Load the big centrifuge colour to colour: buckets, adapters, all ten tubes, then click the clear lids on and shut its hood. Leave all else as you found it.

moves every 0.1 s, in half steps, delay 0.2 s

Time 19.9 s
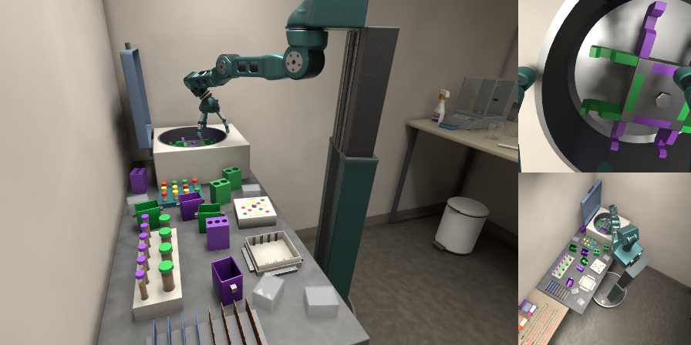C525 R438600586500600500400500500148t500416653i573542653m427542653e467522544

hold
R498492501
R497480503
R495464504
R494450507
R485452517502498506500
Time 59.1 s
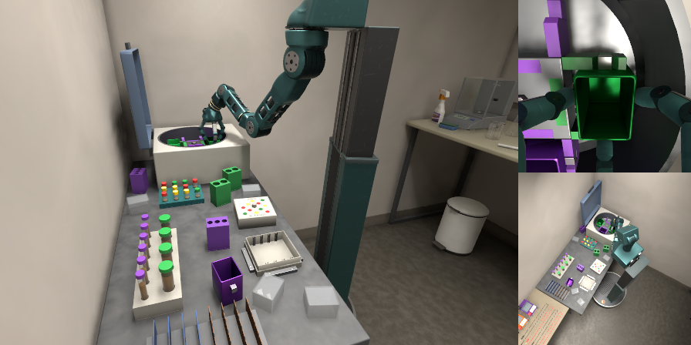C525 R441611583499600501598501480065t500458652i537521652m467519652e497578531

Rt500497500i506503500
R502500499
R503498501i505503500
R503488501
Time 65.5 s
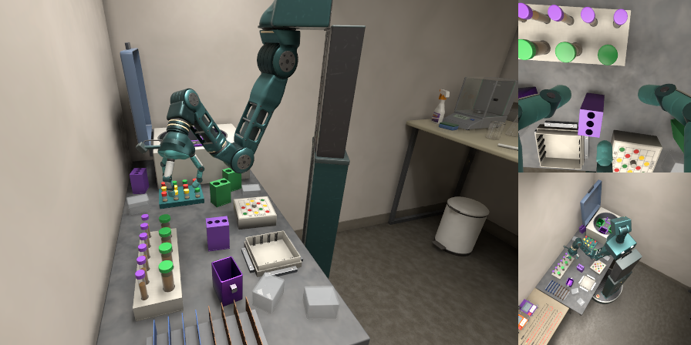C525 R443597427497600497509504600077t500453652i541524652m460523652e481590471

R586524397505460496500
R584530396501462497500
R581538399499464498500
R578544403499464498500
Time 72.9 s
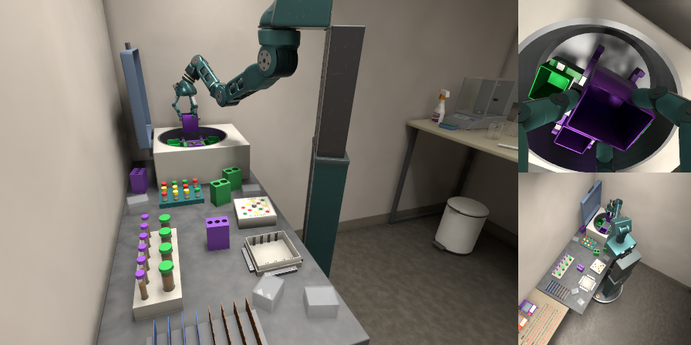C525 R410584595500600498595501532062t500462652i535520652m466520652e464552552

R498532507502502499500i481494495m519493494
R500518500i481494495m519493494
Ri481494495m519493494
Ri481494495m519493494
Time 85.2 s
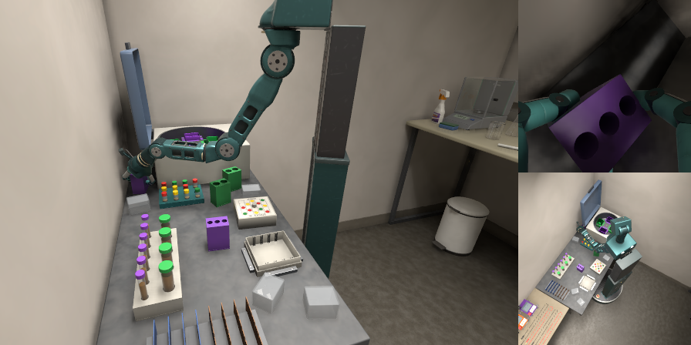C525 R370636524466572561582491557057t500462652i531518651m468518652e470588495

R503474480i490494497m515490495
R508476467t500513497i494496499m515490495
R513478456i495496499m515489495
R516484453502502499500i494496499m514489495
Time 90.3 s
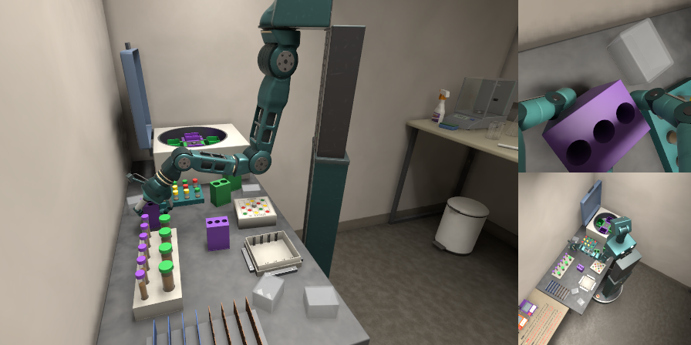C525 R402636464457583535553493584068t500455652i535520652m463521652e496597485

hold
hold
R500496500
R500486500e500486500
R500470500e500470500
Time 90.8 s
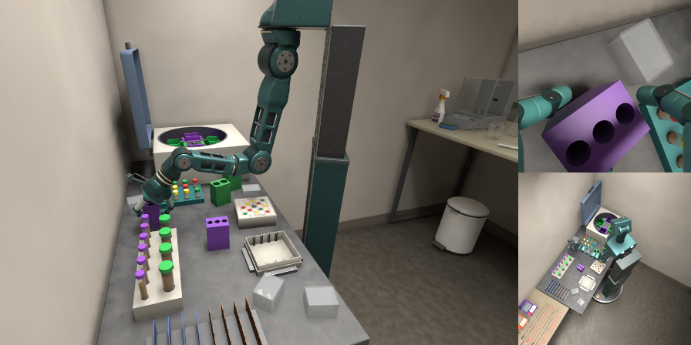C525 R402636464457583535553493584075t500453653i540523652m460523652e496597485

R500456500e500458500
R500448500e500456500
R500448500e500456500
R500454500e500456500
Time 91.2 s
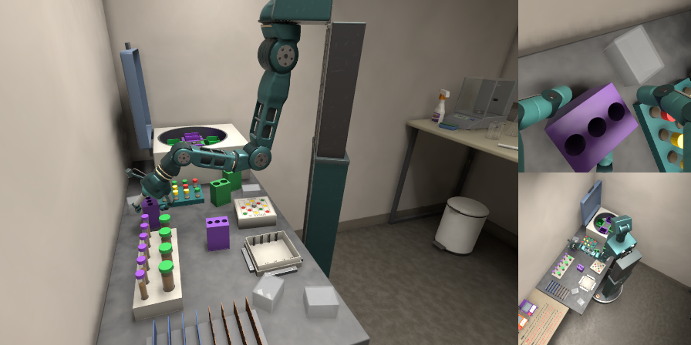C525 R402631464457583535553493584075t500453653i540523652m460523652e496592485

R500458500e500456500
R500458500e500456500
R500456500e500456500
R500456500e502456499
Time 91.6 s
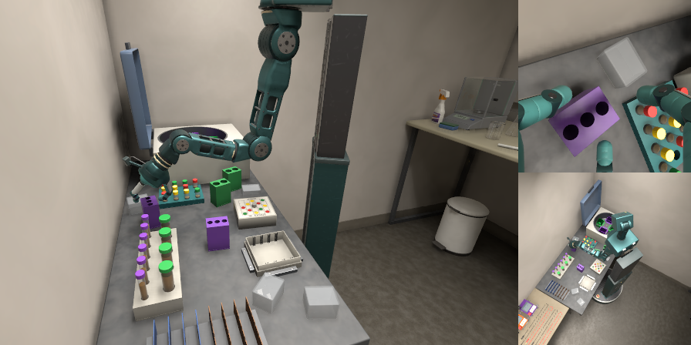C525 R402619464457583535553493584075t500453653i540523652m460523652e496580485

R500456500e502456499
R500458500e503456501
R500468500e503456501
R500482500e503470501
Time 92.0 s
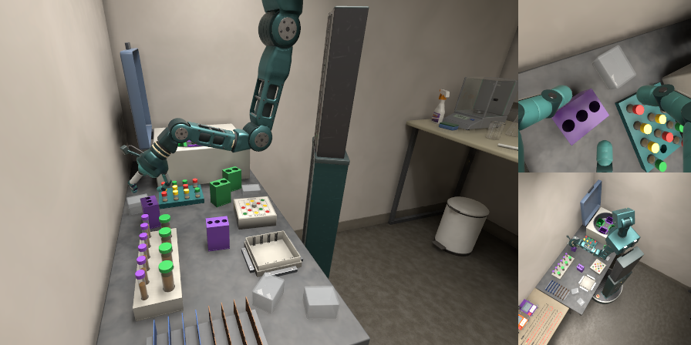C525 R402611464457583535553493584075t500453653i540523652m460523652e495573485

hold
hold
R500500500
hold
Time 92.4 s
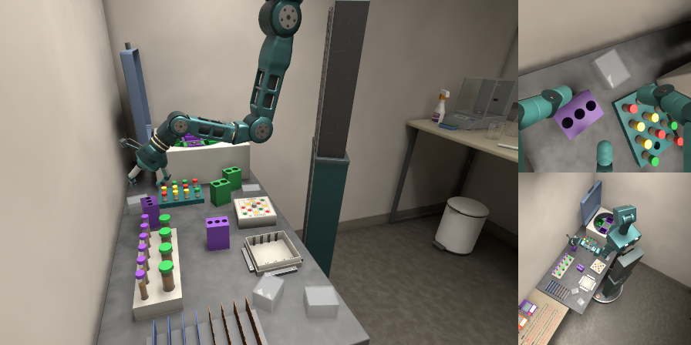C525 R402607464457583535553493584075t500453653i540523652m460523652e496567485

hold
R500490500
R500478500
R500462500499496498500
R500448500500492496500
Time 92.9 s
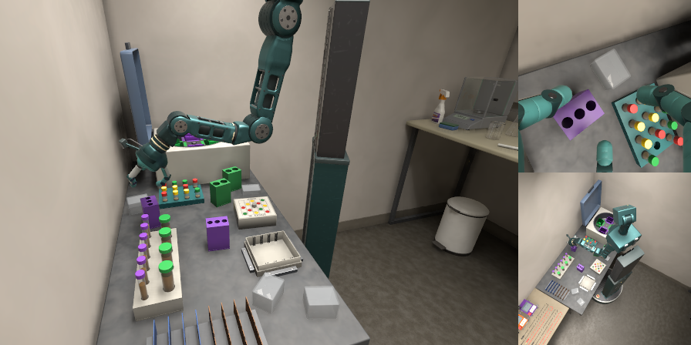C525 R402606464457583535553493584075t500453653i540523652m460523652e496567485

R500450500500484489500
R499464498498476484500t500501500
R501486497497464475500t500502499i498499499m501499500
R499502496496456469500t500506499i493496499m507496499
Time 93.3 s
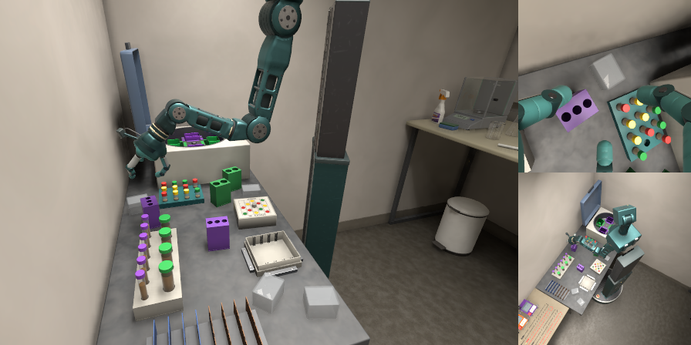C525 R402597464458585532548491587075t500453653i540523652m460523652e493567485

R499516496496448467500t500503500i498499500m502499500
R498524494495444465500t500504500i496497500m504497500
R500532494492442464500t500499501i501501501m499501501
R500536494492442464500t500499500
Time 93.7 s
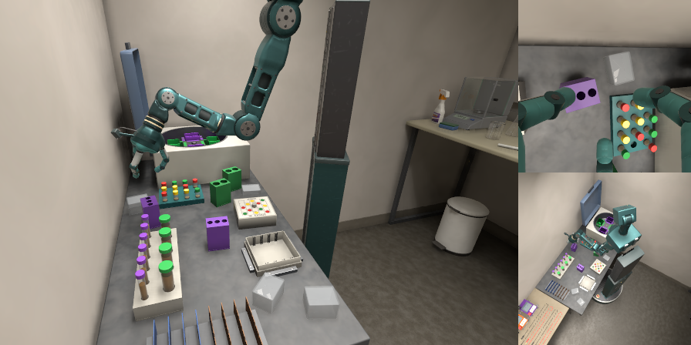C525 R402598462469594516511487598067t500458652i536521652m464521652e481563485

R498544494493444466500
R498552494495448470500
R499558496495460476500
R501562497496474484500
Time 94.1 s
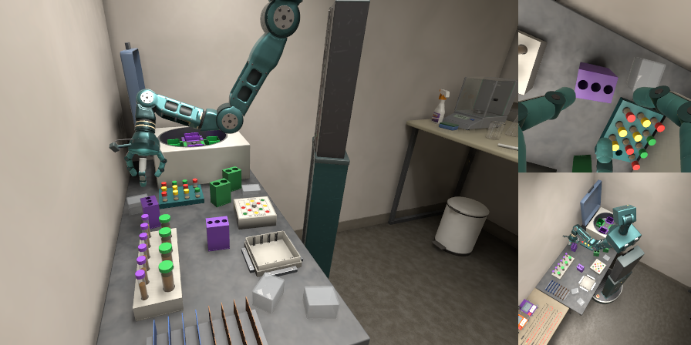C525 R403605461487599505473492596068t500457652i536521653m463521653e470558485

R502554499496486491500
R502542499
R502526499
hold
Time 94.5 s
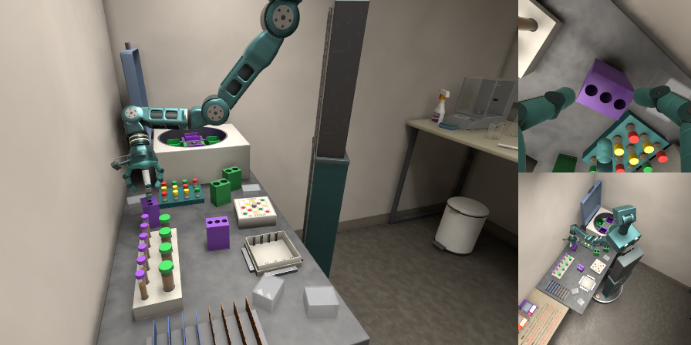C525 R403617460499600500453500588068t500457652i537521653m463521653e460552485

R500502500
hold
hold
R500504500
R500512500
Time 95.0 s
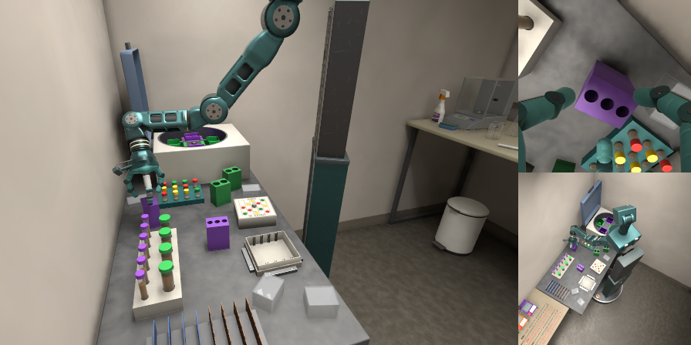C525 R403621460500600500452500588068t500457652i537521653m463521653e459551485

R502522499
R502530499
R501530497
R499524498i499499500m501500500
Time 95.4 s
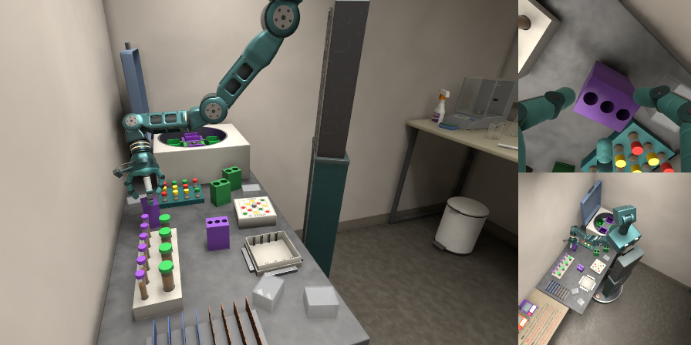C525 R403623460500600500452500588068t500457652i537521653m463521653e459551485

R500514500t500505500i495497500m505497500
hold
Rt500505500i495497500m505497500
Rt500505500i495497500m505497500
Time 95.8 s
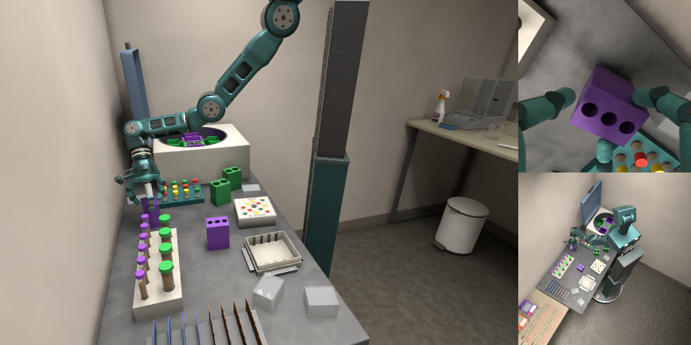C525 R403628459500600500452500588065t500458652i535520653m465520653e457550484

Rt500505500i499500500m500500499
Rt500501500i497498499m502499499
Rt500505498i490495497m509495497
Rt500510497i484491494m516491495
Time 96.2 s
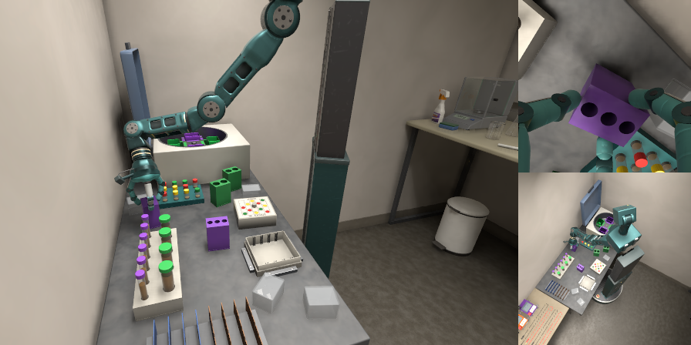C525 R403628460499600500452500588057t500464653i532519653m467519653e457550484

R500500500t500512496i481490493m519489493
hold
R500494500
R500484500m518490494
R501466502
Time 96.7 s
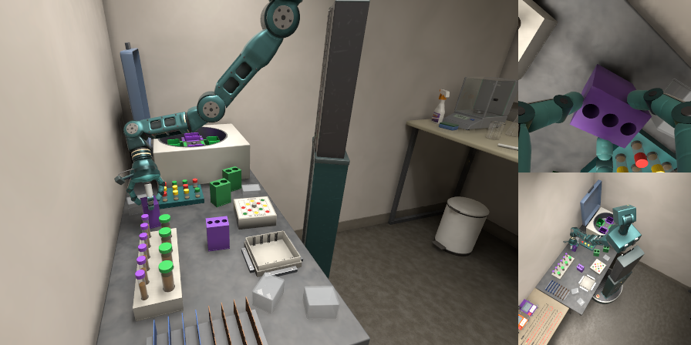C525 R403628460500600500452500588053t500467651i531518652m469518652e457550484

R501448504500502500500i482490493
R504432516502510499500
R508420531502520499500
R517414554500534500500i481491494m519490494
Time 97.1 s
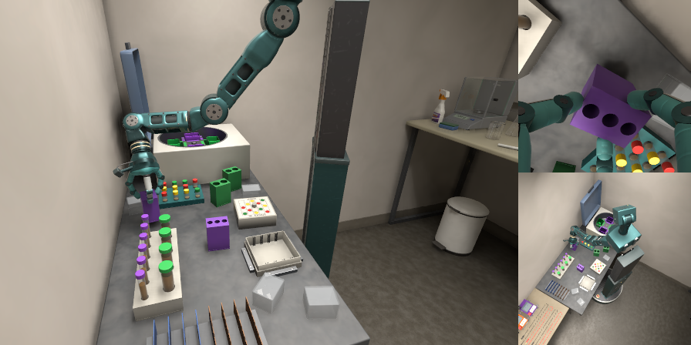C525 R403620460499600500453500589053t500467651i531518652m469518652e460552485

R524414577500550500500i481491494m519490494
R526418593499560498500i481491494m519491494
R526424597499564498500i481491493m519491493
R526430597500566500500i481491493m519491493
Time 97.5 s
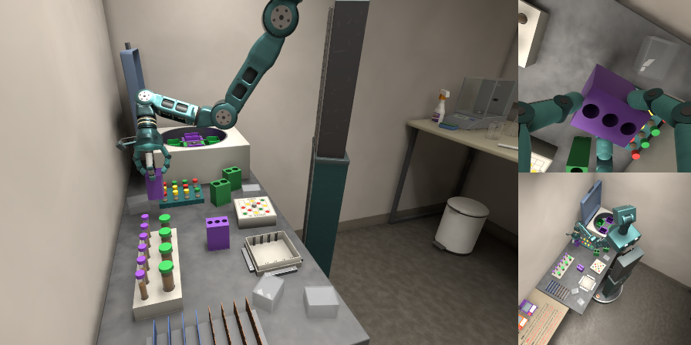C525 R407603473500600500480500598053t500467651i531518652m469518652e467557490

R524434594500566500500i481491493m519491493
R524438594500566500500i481492493m519491493
R523442596500566500500i481492493m519491493
R523446603501566502500i481492493m519491493
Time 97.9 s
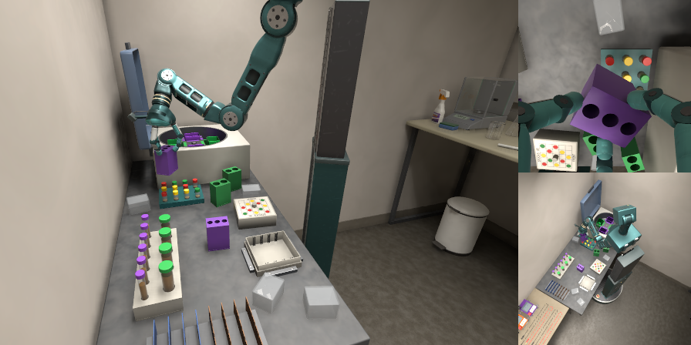C525 R412589493499600499526501596053t500467651i531518652m469518652e474561498

R524450609501564502500i481492493m519491493
R525458617500560500500i481492493m519491493
R525468623500554500500i481492493m519491493
R526478625501548497500i481492493m519491493
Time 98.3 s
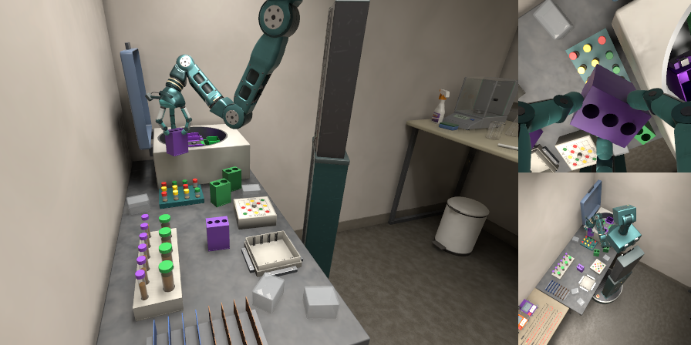C525 R417578514498600499567502574053t500467651i531518652m469518652e478561506

R527486623502544495500i481492493m519492493
R524498611502538495500i481493493m519492493
R520512593501532497500i480493493m519492493
R515528570502524499500i480493493m519492493
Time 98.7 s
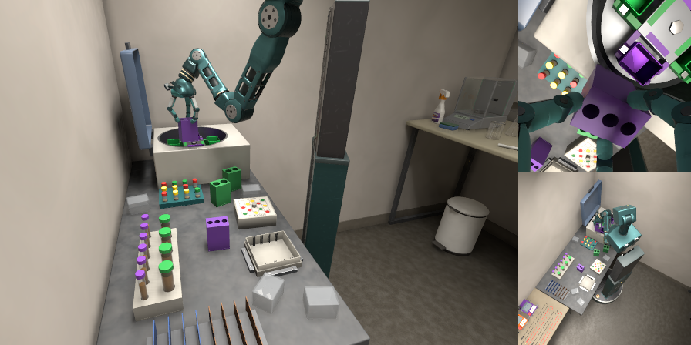C525 R422574540499600499588501547053t500467651i531518652m469518652e478559516

R510540548503516501500i480493493m519492493
R506542526503508501500i480493493m520492493
R502536510502504499500i480493493m520492494
R501522502i480493493m519492494
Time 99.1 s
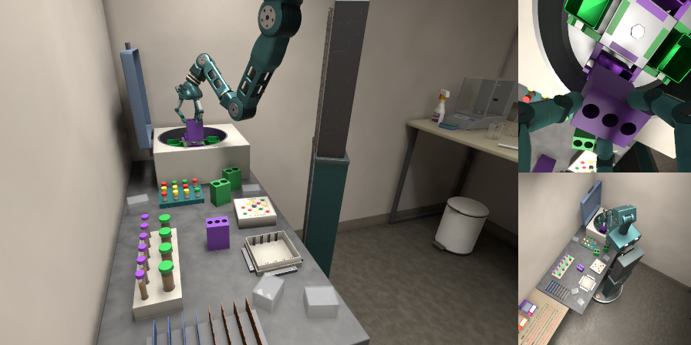C525 R425580554500600499595500532053t500467651i531518652m469518652e481558521

R499508498i480493493m519493494
Ri480494493m520492493
Ri480494493m520492493
Ri480494493m520492493
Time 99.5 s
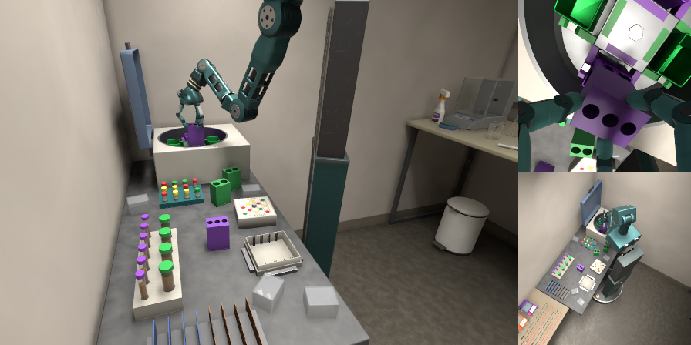C525 R425584554500600500595500531053t500467651i531518652m469518652e482559520

R498502501i480494493m520492493
R496508501i480494493m520492493
R494512500499500498500i480494493m520492493
R497512499i480494493m520492493
R500514500t500509497i480494493m520492493
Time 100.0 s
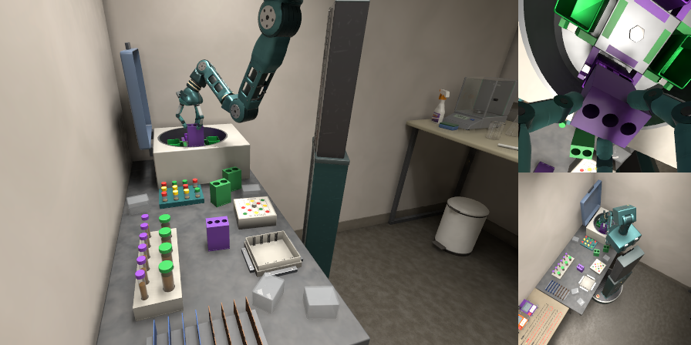C525 R424586555501600500595499532053t500467651i531518652m469518652e482559520

R502516499i480494493m521492493
R500522500i480494493m521492493
R500530500i479494493m520493493
R500540500i479494493m520493493
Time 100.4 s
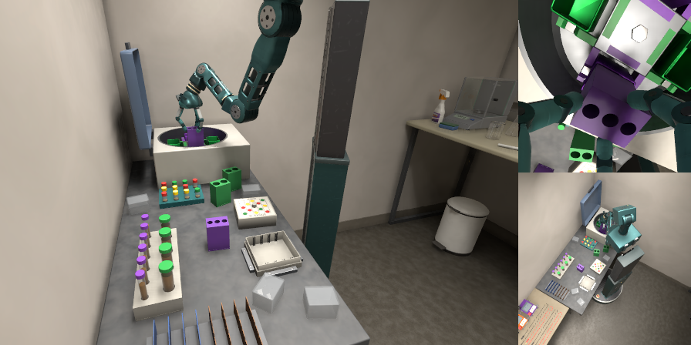C525 R424589554501600500595499531053t500467651i531518652m469518652e483560519

R500546500i480494493m521493493
R500550500i479494493m520493493
R500548500i479494493m520493493
R500542500i479494493m520493493
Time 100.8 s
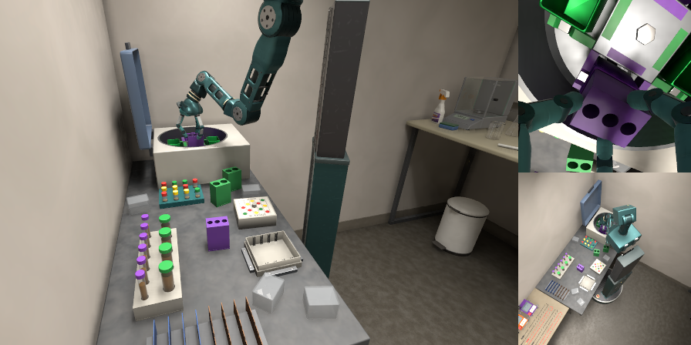C525 R424598555501600500595499531053t500467651i531518652m469518652e485561517

R500534500i479494493m520493493
R502524499i479495493m520493493
R500516500i479495493m520493493
R500508500i479495493m520493493
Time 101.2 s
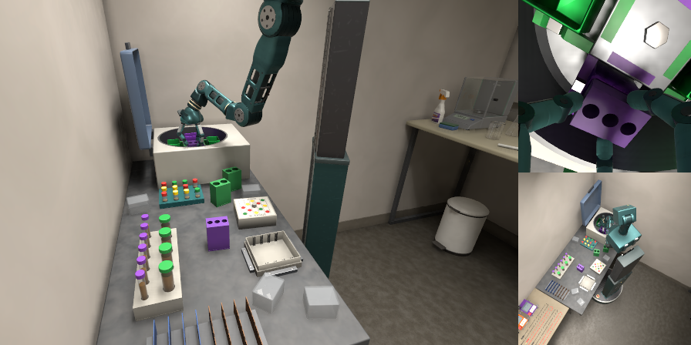C525 R424607555501600500595499532053t500467651i531518652m469518652e487562515

Ri480495494m520493494
Ri480495494m520494494
Rt500508498i480495494m520494494
R498500501i480495494m520494494
Ri480495494m520494494
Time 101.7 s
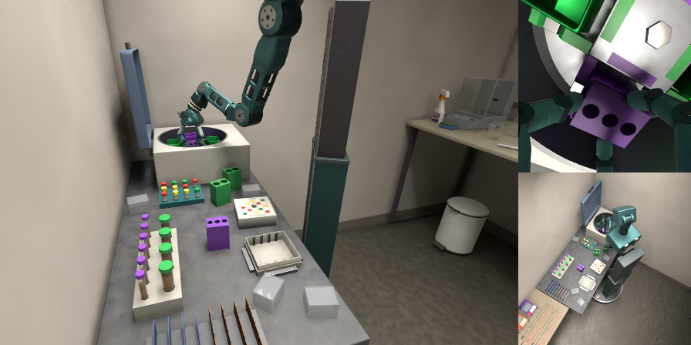C525 R424607555501600500595499531053t500467651i530518652m469518652e487562515

Ri480495494m520494494
Ri480495494m520494494
Ri480495494m520494494
Ri480496494m520494494
Ri480496494m520494494
Ri480496494m520494494
Ri480496494m520494494
Rt500505499i487496497m513496497
Rt500501500i497499500m503499500
Rt500499500i501500500m499500500
Rt500499500i501501500m499501500
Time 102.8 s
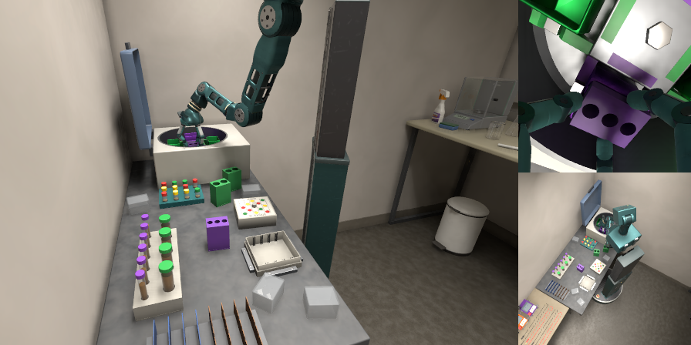C525 R424607555501600500595499531054t500466652i530518652m469518652e487562515

Rt500498500m499501500
Rt500498500i501501500m498501500
Rt500495500i504502500m496502500
Rt500495500
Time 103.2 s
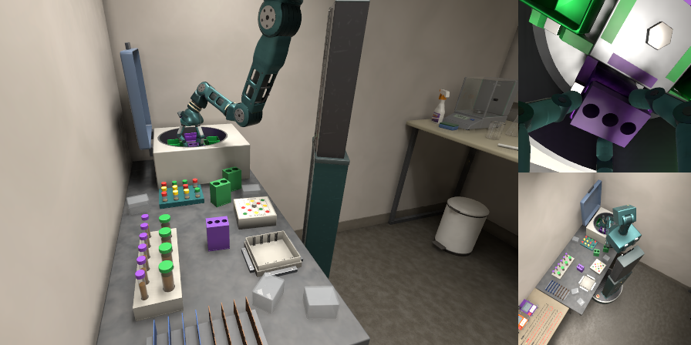C525 R424607555501600500595499531058t500464652i533519653m466519653e487562515

Rm498501500
Rt500498500
R500496500
R502488499
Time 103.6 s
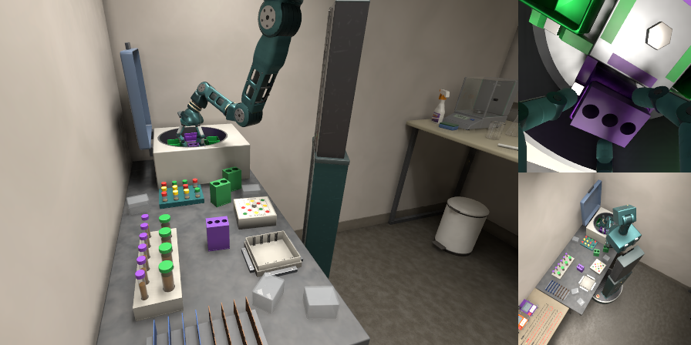C525 R424607555501600500595499531067t500459652i536521653m463521653e487562515

R501476497
R500458496500498500500
R498446490500494500500t500499500i501501500
R496446474500486500500
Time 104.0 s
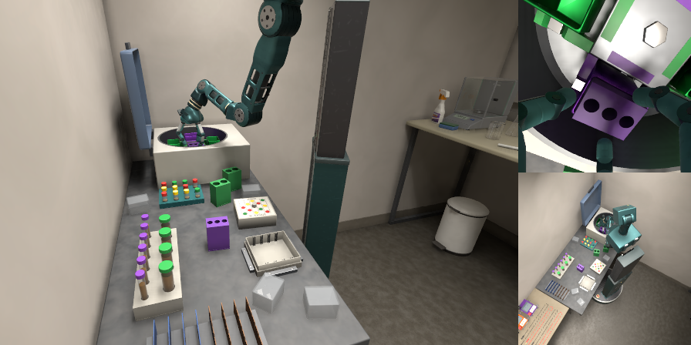C525 R424604554501600500595499532067t500458652i536521653m463521653e487562516

R496456452500476500500
R493470428500466500500
R490482405500456500500
R489494386500446500500
